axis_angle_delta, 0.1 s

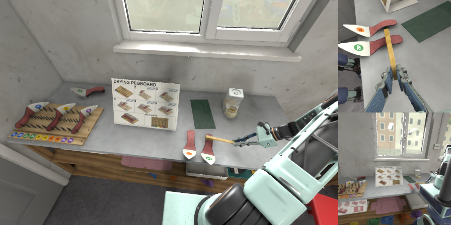R 425 -202 55, 11 65 -75, 99 -16 0, 13. Base. Head 6 49. Camera -2 143 762, 66 7 -75, 10 -99 0

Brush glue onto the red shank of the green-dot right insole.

position: -0.9 0.3 -0.2; rotation: -0.14 -0.99 0.00 2.1; gripper: 0.9
base: 0.0 0.0 0.0
head: -0.2 -0.1
